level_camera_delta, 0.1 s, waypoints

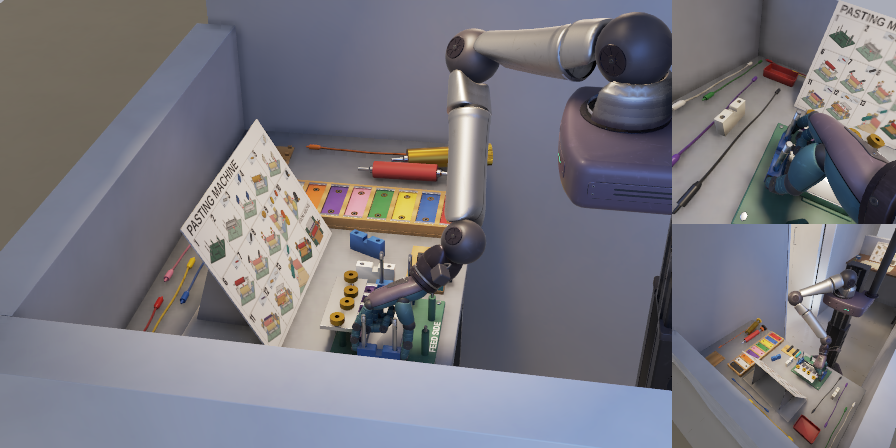R 48 1104 1306, -15 92 -35, -98 -8 19, 46, tips 15 5 125, 15 90 125, 6 43 68, -10 40 60, -21 40 55. Base. Camera 1156, -1 54 84, 100 3 0

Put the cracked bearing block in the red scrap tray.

R498419501500500500485t501522498i501475498m500501495r500501497l500500497 B500500500
